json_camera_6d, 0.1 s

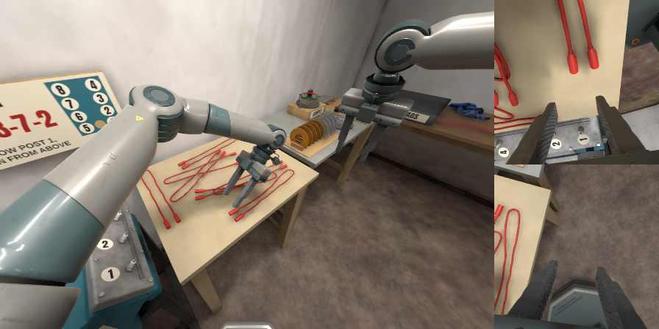R 306 -37 494, 9 69 71, 72 45 -53, 56. L -56 120 604, -54 82 19, 58 52 -63, 56. Base. Head 0 40. Camera 575, 0 -76 -65
{"right": {"position": [0.306, -0.037, 0.494], "rotation": [0.683, -0.566, 0.461, 0.724, 0.446, -0.526], "gripper": 0.056}, "left": {"position": [-0.056, 0.120, 0.604], "rotation": [0.611, 0.234, 0.756, 0.576, 0.524, -0.627], "gripper": 0.056}, "base": [0.000, 0.000, 0.000], "head": [-0.001, 0.700]}

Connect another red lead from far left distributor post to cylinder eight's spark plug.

{"right": {"position": [0.305, -0.033, 0.495], "rotation": [0.723, -0.527, 0.446, 0.686, 0.471, -0.555], "gripper": 0.056}, "left": {"position": [-0.056, 0.136, 0.616], "rotation": [0.583, 0.276, 0.764, 0.569, 0.532, -0.627], "gripper": 0.056}, "base": [0.000, 0.000, 0.000], "head": [0.000, 0.699]}
